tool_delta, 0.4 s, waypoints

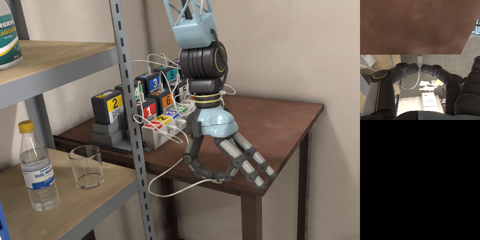R 41 470 776, 2 98 -18, 84 -11 -52, 4, tips 0 -16 158, 30 126 155, 0 12 160, -30 124 157. Base. Camera 484, -3 37 93, 100 9 0

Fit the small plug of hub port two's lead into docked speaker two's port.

R515500490504514501496t500514491i500500500m500478485r500500500 B500500500
